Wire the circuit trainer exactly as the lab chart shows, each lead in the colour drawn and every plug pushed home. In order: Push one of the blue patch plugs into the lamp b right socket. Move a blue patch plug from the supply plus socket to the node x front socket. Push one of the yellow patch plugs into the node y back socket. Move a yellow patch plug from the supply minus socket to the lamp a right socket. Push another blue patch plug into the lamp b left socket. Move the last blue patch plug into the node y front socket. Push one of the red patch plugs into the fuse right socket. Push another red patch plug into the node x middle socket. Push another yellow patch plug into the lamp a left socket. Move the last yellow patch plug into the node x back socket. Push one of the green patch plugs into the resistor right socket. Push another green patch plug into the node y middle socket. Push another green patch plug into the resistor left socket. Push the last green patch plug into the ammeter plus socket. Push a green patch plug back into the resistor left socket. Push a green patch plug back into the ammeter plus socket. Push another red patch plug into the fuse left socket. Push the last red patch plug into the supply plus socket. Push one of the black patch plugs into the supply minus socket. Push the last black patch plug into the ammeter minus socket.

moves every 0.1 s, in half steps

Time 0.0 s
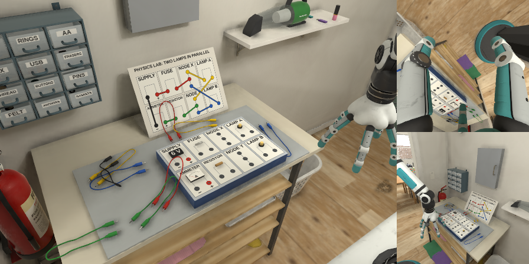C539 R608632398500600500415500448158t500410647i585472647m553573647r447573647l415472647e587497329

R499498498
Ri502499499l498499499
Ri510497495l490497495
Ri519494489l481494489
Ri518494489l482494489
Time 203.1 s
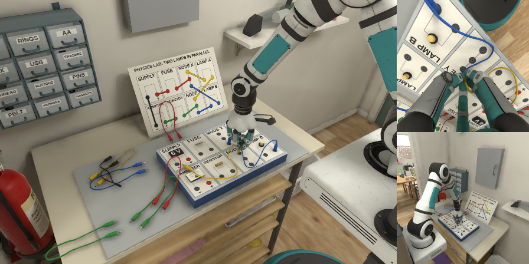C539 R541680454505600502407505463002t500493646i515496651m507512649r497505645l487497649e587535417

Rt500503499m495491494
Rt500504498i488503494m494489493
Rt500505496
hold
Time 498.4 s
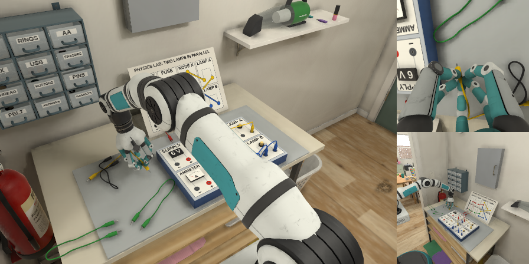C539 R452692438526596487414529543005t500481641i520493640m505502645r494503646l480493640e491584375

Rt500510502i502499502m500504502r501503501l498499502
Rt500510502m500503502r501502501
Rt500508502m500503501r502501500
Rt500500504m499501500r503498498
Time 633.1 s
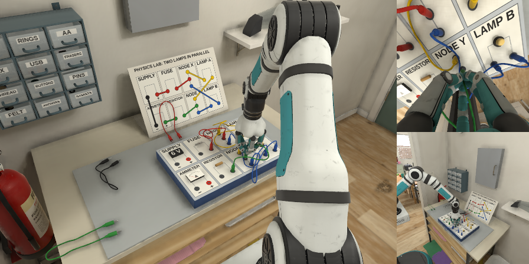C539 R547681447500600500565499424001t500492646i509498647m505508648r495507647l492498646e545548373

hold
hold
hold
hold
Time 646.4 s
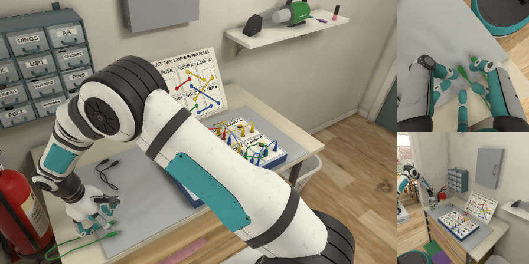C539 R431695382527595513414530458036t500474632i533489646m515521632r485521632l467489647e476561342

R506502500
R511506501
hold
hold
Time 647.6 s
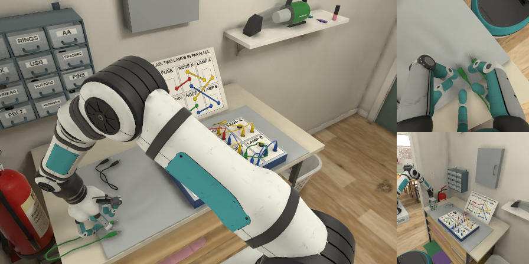C539 R432696382527595513414530458036t500474632i529490646m515521632r485521632l471490646e476561342

Ri496501499l504502499
Ri496501499l504501499
Ri496502498l504501498
Ri496502498l504501498
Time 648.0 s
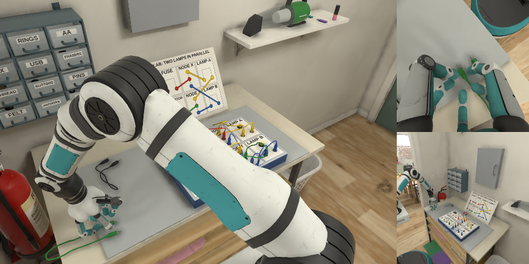C539 R432696382527595513414530458036t500474632i524492644m515521632r485521632l476492645e476561342

Ri496502498l504501498
Ri496501498l504501498
Rl504501498
R504500499i497501499
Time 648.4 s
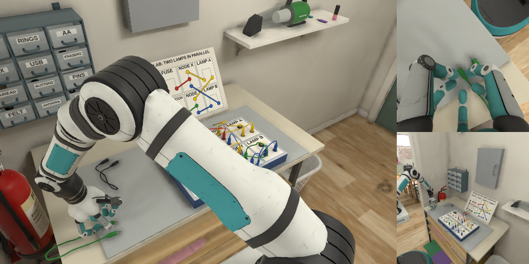C539 R432696382527595513414530458036t500474632i520493642m515521632r485521632l480493643e476561342

R504508499l503501499
R502516499l503501499
R502520499i498501499
R502518499i498501499l502501499
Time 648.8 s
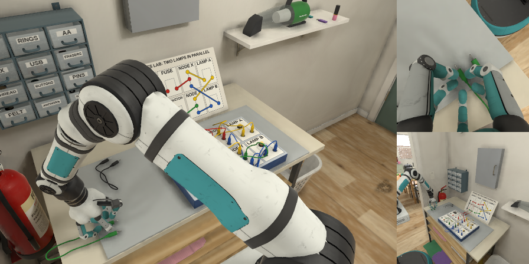C539 R432699382527595513414530458036t500474632i518494642m515521632r485521632l483494641e475563343

R504514499i498501499l502501499
R502506499i498500499l502501499
R502502499i498500499l502501499
R502502499l502501499
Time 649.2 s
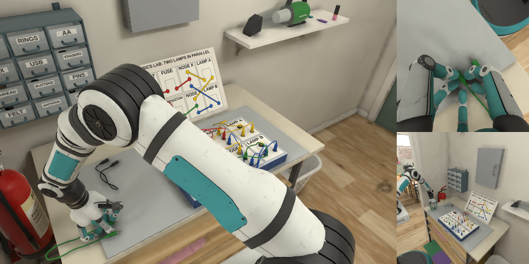C539 R432702382527595513414530458036t500474632i516495640m515521632r485521632l485495641e475565343

Ri498501500l502501499
Rl502501499
Ri498501500l502501499
R504500499i498501499l502501499
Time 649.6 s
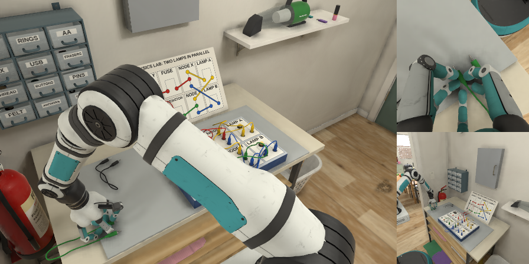C539 R432702382527595513414530458036t500474632i514495640m515521632r485521632l487496640e474565343

Ri498501499l502500499
Ri498501499l502500499
R502500499i498501499l502500499
Ri498500499
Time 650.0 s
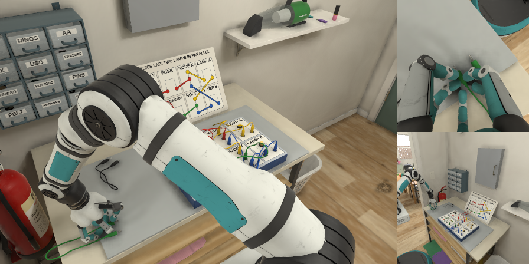C539 R432703382527595513414530458036t500474632i513496640m515521632r485521632l488496639e474565343

Ri497500498
hold
hold
R502502499i498501499
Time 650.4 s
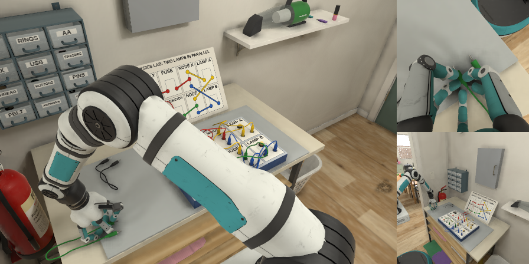C539 R432703382527595513414530458036t500474632i512496639m515521632r485521632l489496639e474565343

R502504499
R504504499
R504504499
Ri499501500
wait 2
Ri490504497l510503497
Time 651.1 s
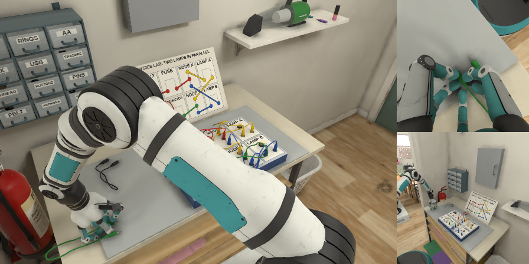C539 R432703382527595513414530458036t500474632i512496639m515521632r485521632l489496638e474566343

Ri489504495l510504495
hold
Rl510503494
hold
hold
Rl510502494
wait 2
R502496499
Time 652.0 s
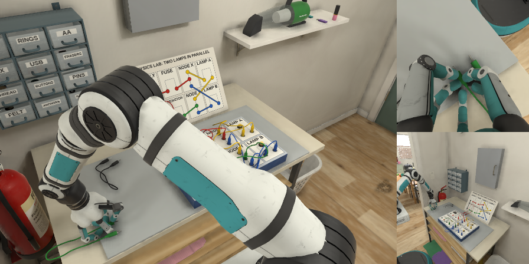C539 R432703382527595513414530458036t500474632i511497640m515521632r485521632l489497639e474565343

R502486499
R502470499
R504456499
R504450499i490501494
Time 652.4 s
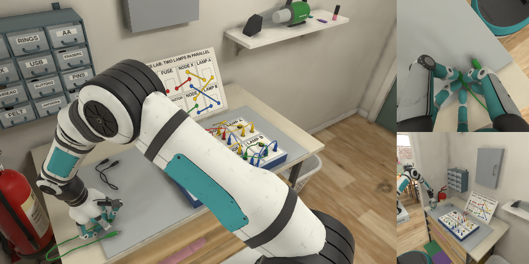C539 R432698382527596513414530458036t500474632i511499640m515521632r485521632l489499639e476562342

R502454499
R502472499
R502490499
hold
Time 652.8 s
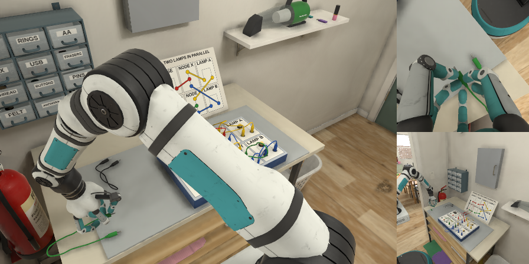C539 R432692382527596513414530458036t500474632i511499640m515521632r485521632l489499639e478558341

hold
Rm496494502r505494502
Rm501501504r500501504
Rm502502504r499502504
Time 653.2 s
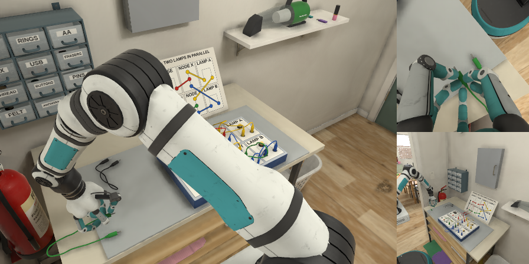C539 R432692382527595513414530458033t500474632i511499640m514519635r486519635l489499639e478558341

Rm504506505r496506505
Rm503505505r496505505
Rm503504504r497504504
Rm503503504r497504504
hold
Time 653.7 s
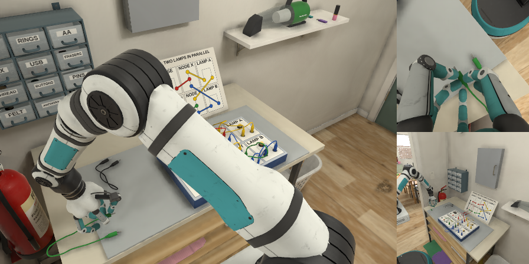C539 R432692382527595513414530458045t500474632i511499640m519526642r481526642l489499639e478558341

hold
hold
Rm503504504r497504504
hold
Rm502504503
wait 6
Rm496493502r505494502
hold
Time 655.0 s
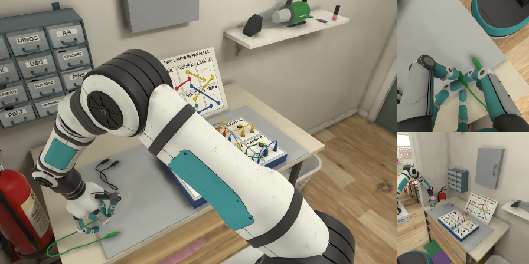C539 R432692382527595513414530458051t500474632i511499640m522530647r478530647l489499639e478558341

Rm495493502r505494502
Rm495494501r504493501
Rm495494501r504493501
Rm495494501r504493501
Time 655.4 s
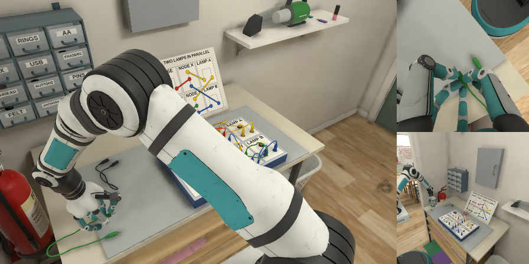C539 R432692382527595513414530458039t500474632i511499640m516522649r483523649l489499639e478558341

Rm495493500r505494500
hold
hold
Rm494492498r506492498
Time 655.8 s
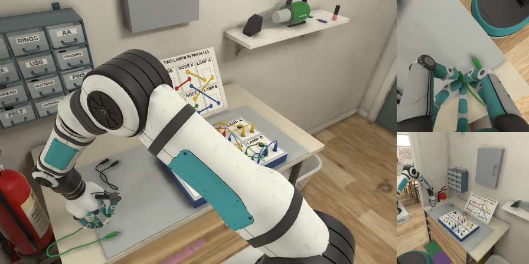C539 R432692382527595513414530458029t500474632i511499640m512516649r488517649l489499639e478558341

Rm494492498
Rm494491497r506492498
Rm496494498r504494498
Rm493490495r506491496
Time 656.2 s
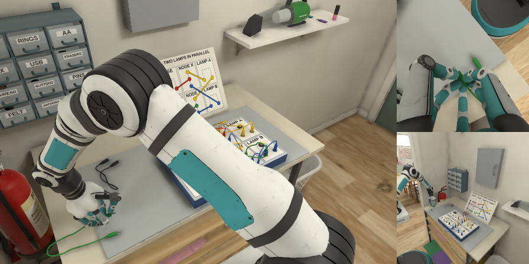C539 R432692382527595513414530458019t500474632i511498640m508510649r492511649l489498640e478558341

Rm492489494r507490495
hold
hold
Rm496497497r504497497
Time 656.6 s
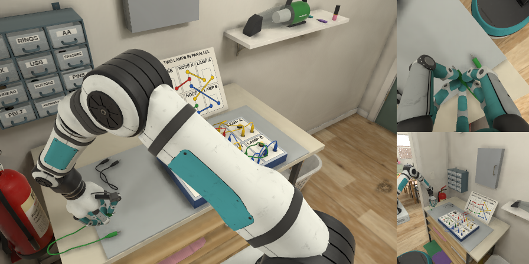C539 R432692382527595513414530458016t500474632i511496640m507508648r493508649l489496640e478558341

Rm495498496r506496495
Rm494498496r507497495
Rm492496495r509494494
Rm490493493r511491492
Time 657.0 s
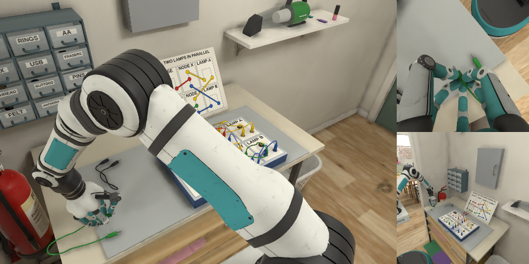C539 R432692382527595513414530458017t500474632i511497640m507510648r493510648l489497640e478558341

Rt500499507i506498500m489490492r512489491l494498500
Rt500509505i507498500m489489491l493498500
Rt500510505i508498500m490490492r510490492l492498500
Rt500510504i509498501m496497498r504498498l490498501
